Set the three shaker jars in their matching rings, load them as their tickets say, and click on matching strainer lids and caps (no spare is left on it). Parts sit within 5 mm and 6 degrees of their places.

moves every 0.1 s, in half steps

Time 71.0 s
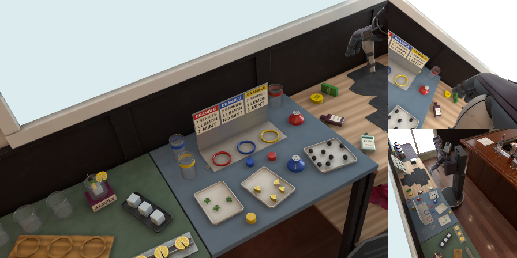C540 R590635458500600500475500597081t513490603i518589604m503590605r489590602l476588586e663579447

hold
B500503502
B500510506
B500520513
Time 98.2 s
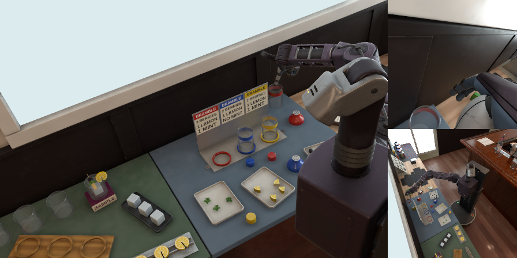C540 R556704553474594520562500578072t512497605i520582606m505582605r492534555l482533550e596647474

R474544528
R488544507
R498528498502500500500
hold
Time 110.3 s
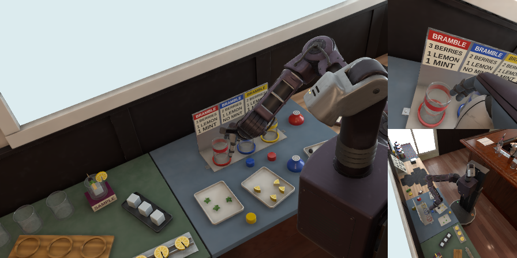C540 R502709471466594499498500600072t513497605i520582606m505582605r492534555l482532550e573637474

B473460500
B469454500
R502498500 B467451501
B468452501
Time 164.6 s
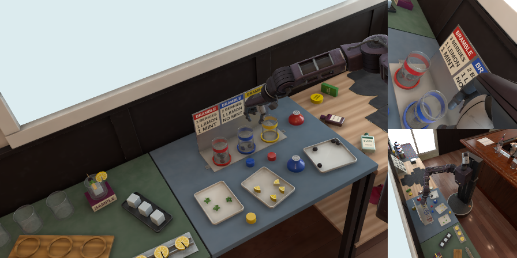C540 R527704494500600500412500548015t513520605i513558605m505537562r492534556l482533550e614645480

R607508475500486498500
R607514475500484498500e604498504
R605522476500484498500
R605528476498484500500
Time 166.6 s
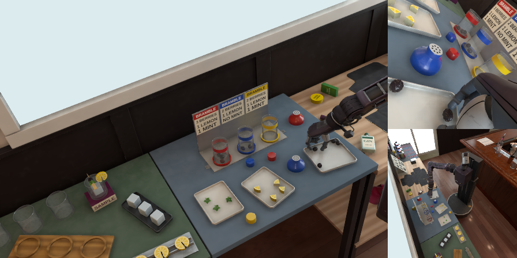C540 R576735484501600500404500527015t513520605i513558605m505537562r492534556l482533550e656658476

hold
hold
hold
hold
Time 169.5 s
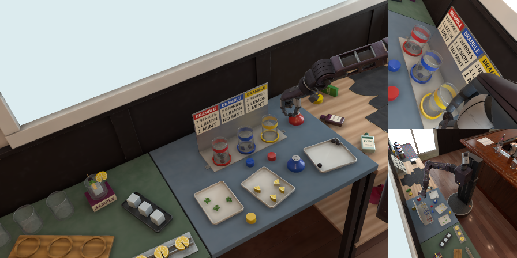C540 R553704499500600499413501550005t512527605i513552606m505537559r492534552l483533548e638644481

R415488551502518500500t501504499m500500499r499501499l500501499
R438522538502514500500
R465552522
R489558509
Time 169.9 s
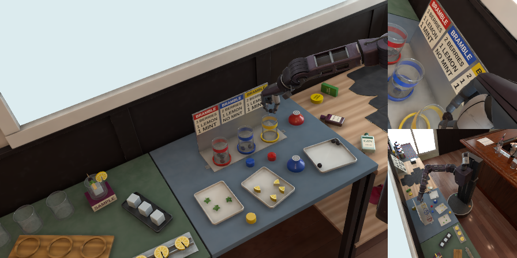C540 R539707508501600499419501558006t513526605i513552606m505537558r491534552l482534547e622646481

R496546500
R500526496
R500510496
hold
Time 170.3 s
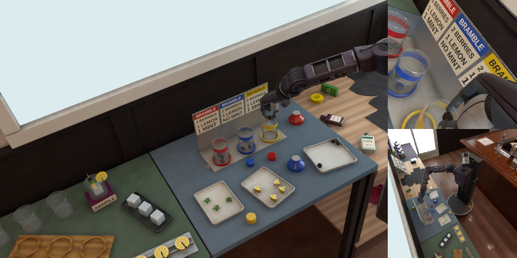C540 R539714508500600500419500558006t513526605i513552606m505537558r491534552l482534547e621650481

R502498498500502500500
hold
R500498498
Ri500496499
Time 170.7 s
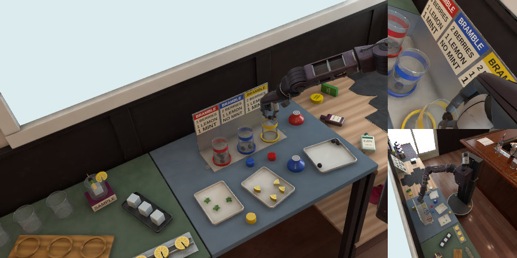C540 R539714508500600500419500559006t513526605i513552606m505537558r491534552l482534547e621650481

Rt500502500i500498500
Rt500499500i500501500
Rt500497500i500503500
Rt500495500i500505500
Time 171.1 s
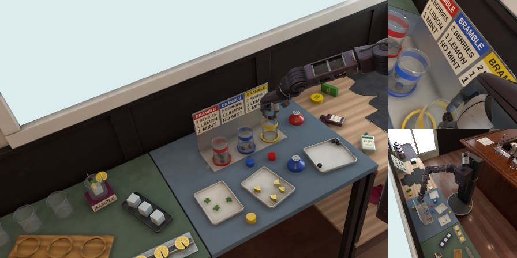C540 R539714508500600500419500559009t513524605i513554606m505537558r491534552l482534547e621650481

Rt500494499i500507499m500500502r500500502l500500501
Rt500496499i500504499l500499502
Rl500499502
Rm500500502r500500502l500499502
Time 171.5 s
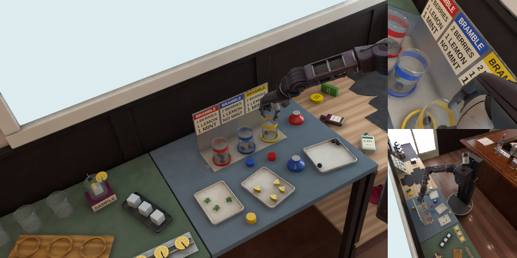C540 R539714508500600500419500559016t512520604i513559605m505537560r491534554l482533549e621650481

hold
R500496498
R500480498m500500501
R502460496m500500501
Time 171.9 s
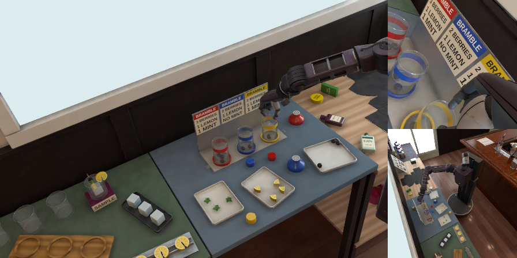C540 R539711508500600500419500559016t512520604i513559605m505537561r491534555l482533550e621649481

R519452475502508500500
R537458452500520500500
R554474431500530500500
R561492420500534500500
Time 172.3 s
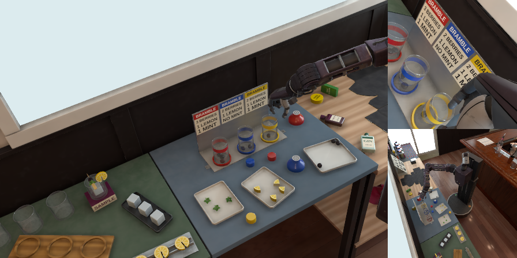C540 R547704498500600500429500571016t512520604i513559605m505537562r491534555l482533550e629644481

R565506418500536500500e540498500
R565512416500536500500e526500498
R563520416500536498500e510500499
R563528418498536498500e498490500
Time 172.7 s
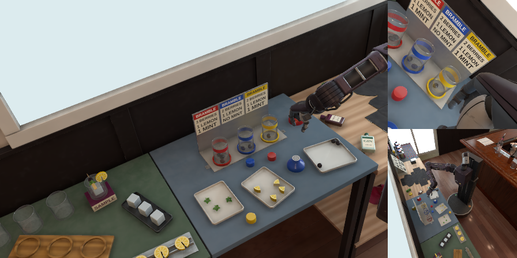C540 R560707481499600501450499586016t512520604i513559605m506537562r491534555l482533550e635644481

R561534422498536498500e476480499
R557546422500534498500e442458498
R548560435500528498500e420460495
R539568454500520498500e415478491
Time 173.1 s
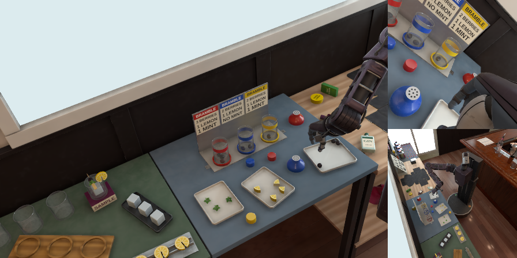C540 R571718466499600500470500595016t512520604i513559605m506537562r491534555l482533550e625638481

R524566472e438510494
R509554487e468528500
R502532496e486522501
R500512498
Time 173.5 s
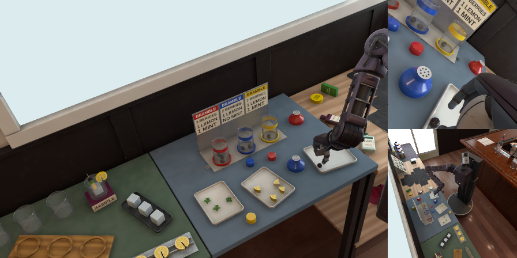C540 R574727464500600500472500596016t512520604i513559605m505537562r491534555l482533550e616642480

hold
hold
R500498498
hold
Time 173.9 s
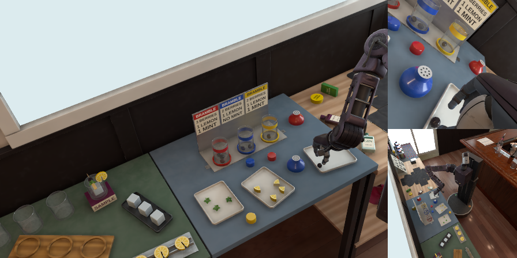C540 R574727464500600500472500596016t512520604i513559605m505537562r491534555l482533550e616642480

hold
hold
R500500498
R500504498t500503500i500497500m500500499r500500499l501500499
R500510498t500500501i499500500m500500501r500500501l501500500
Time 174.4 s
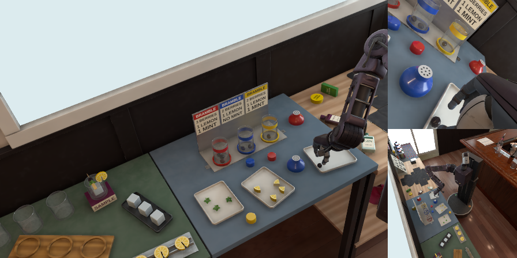C540 R574728464500600500472500596014t513521604i513558605m506537562r491534554l482533549e616642480

R500512500t500503500i500497500m500500499r500499500
R498510500t500501500i499500500m500500501r500500501l500500501
R498510500t500504499i500496499m500500499r500500499l500500499
R500512498t500501500i500499500m500500501r500500501l500500501
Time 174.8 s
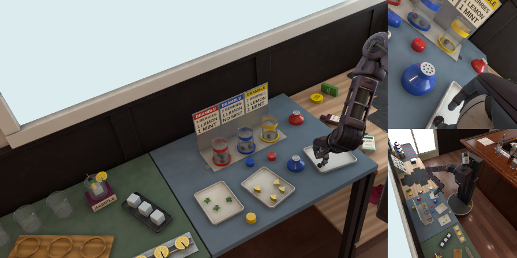C540 R573731464500600500472500596011t513523604i513556605m506537562r491534555l482533549e615644480

R500512498t500499500
R500510500500502500500i500501501r500500501l500500501
R500510500t500499500
R500512498
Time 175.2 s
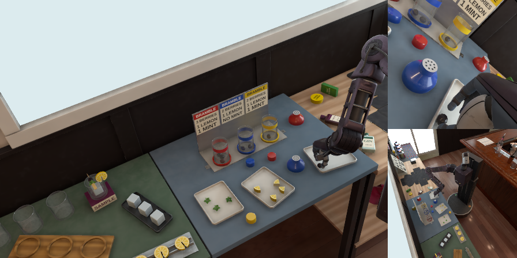C540 R574733464500600500473500596012t513522604i513557606m506537562r492534556l482533550e614646480

R500512498
R500510498
R500508498
hold
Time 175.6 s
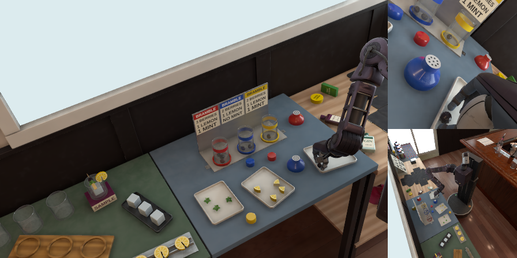C540 R574735464500600500473500596012t513522604i513557606m506537562r492534556l482533550e614648480

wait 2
Rt500504500i500493499
hold
Rt500504500i500494500
Rt500504500i500496500
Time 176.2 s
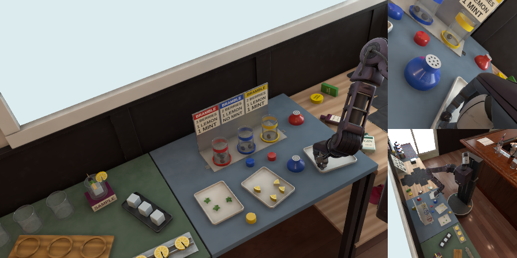C540 R574735464500600500473500596006t513525604i513551605m506537562r492534556l482533550e614648480

Rt500504500i501496500
Rt500502499r500500499l500500499
Rt500502499i500497499m500500498r500500498l500500498
Rt500505499i500494498m500500497r500500497
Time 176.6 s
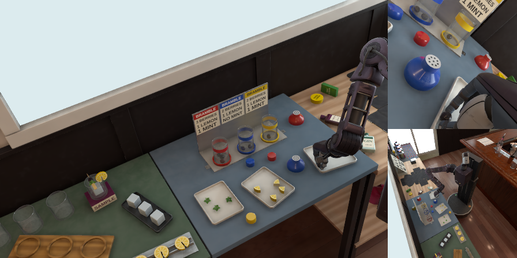C540 R574735464500600500473500596005t513526604i513549606m506537562r492534555l482533550e614648480

Rl501500498
Ri501496499m500500498l501501498
hold
R500490498
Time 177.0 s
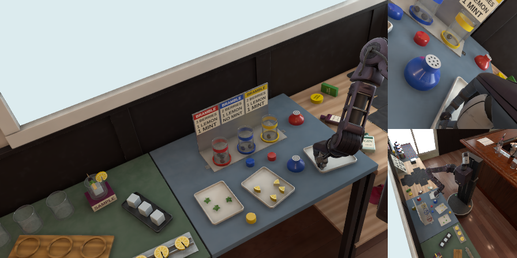C540 R574735464500600500473500596004t513526605i513549606m506537559r492534553l482533547e614648480

R498472498
R496446502
R489422509i500495499m500500499r500501499
R479412521500498500500e528424492
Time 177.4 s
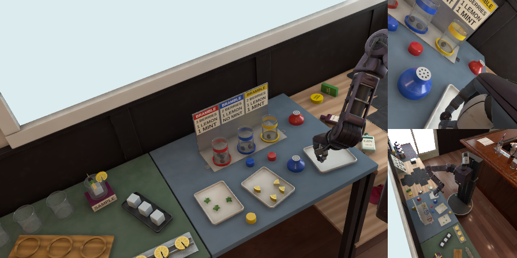C540 R573725465500600500473500596004t513527605i513549606m506537559r492534552l482534547e617640480

R466414540e527424488
R453424555e521436487
R444438566e509454487
R440450570e495468488
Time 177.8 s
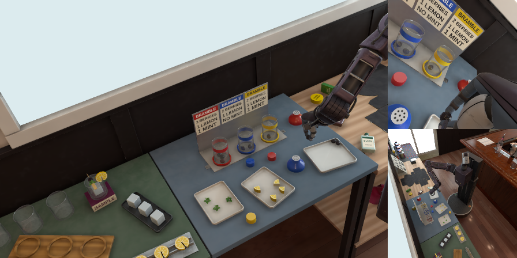C540 R564710476500600499472501596004t513527605i513549606m506537558r492535552l482534547e621627478

R436458574502500500500e488490495
R435466576e488512503
R435476578e487532509
R435486580e470534506
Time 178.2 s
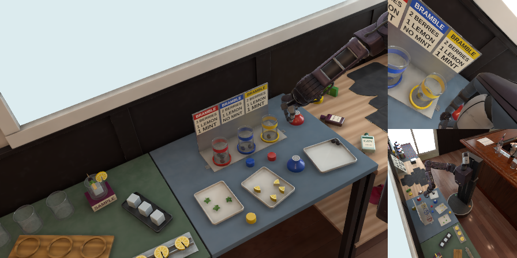C540 R552703490500600500472500596004t513527605i513549606m506537558r492535552l482534547e618628478

R433496580e454526499
R442514568
R463544542e464548502
R483560519e482560507
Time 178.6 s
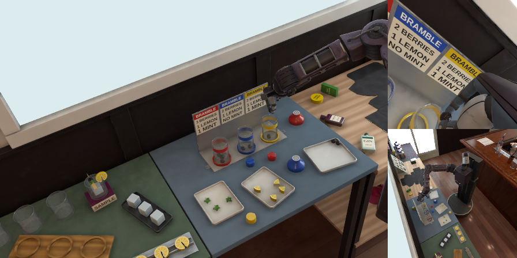C540 R540703506500600499472501596004t513527605i513549606m506537558r492535552l482534547e609635478

R496556504
R502538498
R500518496
hold
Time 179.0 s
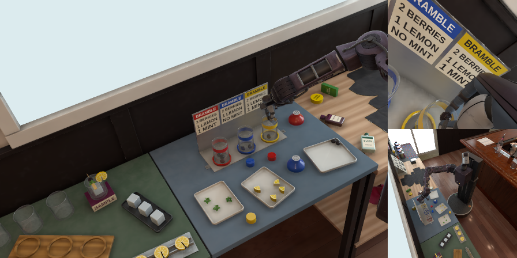C540 R539714508500600500472500596004t513527605i513549606m506537558r492535552l482534547e608641478

R500500498
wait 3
R502498496
hold
hold
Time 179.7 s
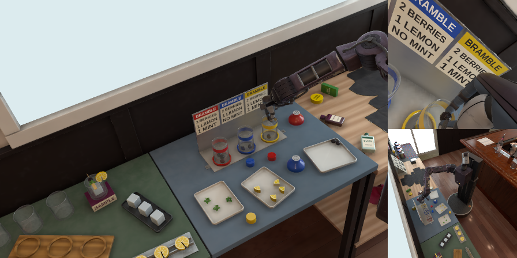C540 R539714508500600500472500596004t513527605i513549606m506537558r492535552l482534547e608641479

hold
Rt501502499i501497499
Rt500501500i500499500
Rt500498500i500502500
Rt500496500i499504500
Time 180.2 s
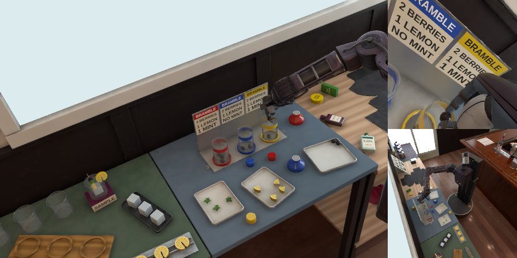C540 R539714508500600500472500596005t513525605i513550606m506537558r492535552l482534547e608641479

Rt500491500i499511499m500500501r500500501l500500501
Rt500493500i499509500m500500502r500500502
Rt500498500i500506500r500499502l500499502
Ri500501500m500500502r500500502l500499502
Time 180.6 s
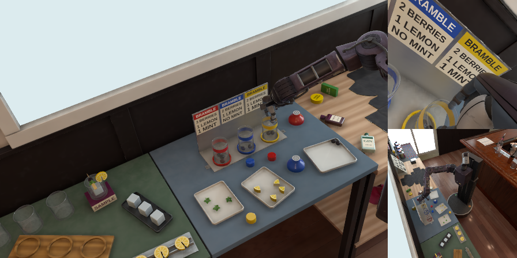C540 R539714508500600500472500596017t513519605i512559606m506537560r492534554l482533548e608641479

hold
Rm499500502r500500501l500500501
R500492498
R500478498
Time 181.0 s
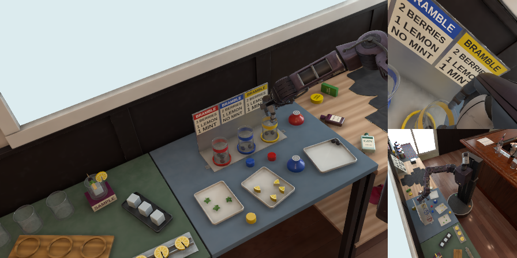C540 R539713508500600500472500596015t513520605i513559606m505537562r492534555l482533550e608641479

R500464498m500500501
R500458498
R500466498
R500482498
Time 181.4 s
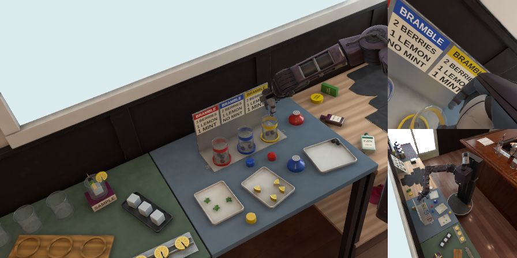C540 R539706508500600500472500596015t513520605i513559606m505537562r492534555l482533550e609638478

hold
hold
hold
hold
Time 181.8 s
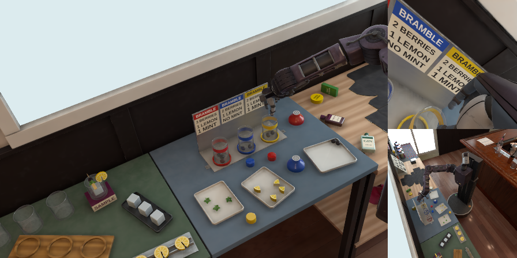C540 R539706508500600500472500596015t513520605i513559606m505537562r492534555l482533550e609637478

hold
hold
hold
hold
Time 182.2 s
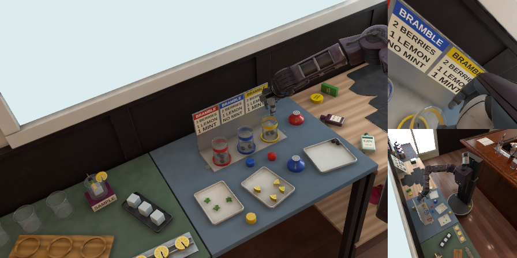C540 R539706508500600500472500596015t513520605i513559606m505537562r492534555l482533550e609637478

hold
hold
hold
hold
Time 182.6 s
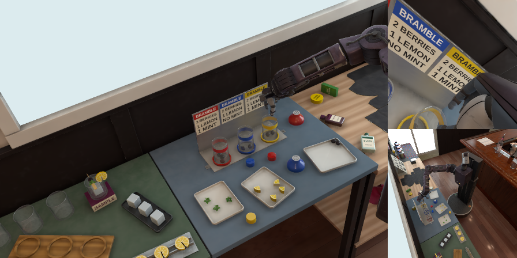C540 R539706508500600500472500596015t513520605i513559606m505537562r492534555l482533550e609637478

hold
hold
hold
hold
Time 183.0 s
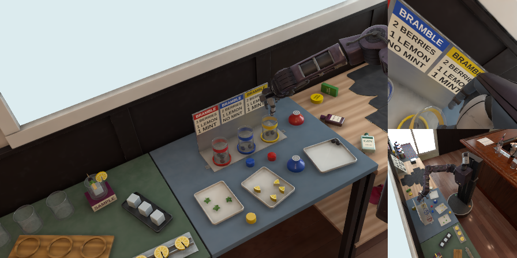C540 R539706508500600500472500596015t513520605i513559606m505537562r492534555l482533550e609637478

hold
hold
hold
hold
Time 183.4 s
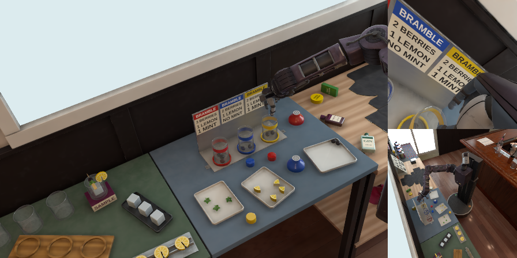C540 R539706508500600500472500596015t513520605i513559606m505537562r492534555l482533550e609637478

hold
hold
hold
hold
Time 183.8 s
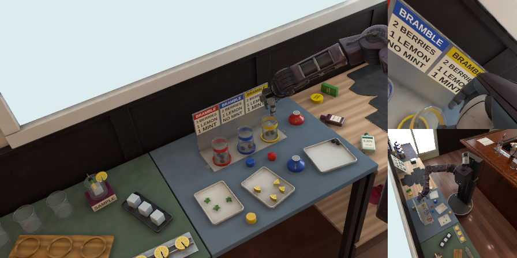C540 R539706508500600500472500596015t513520605i513559606m505537562r492534555l482533550e609637478

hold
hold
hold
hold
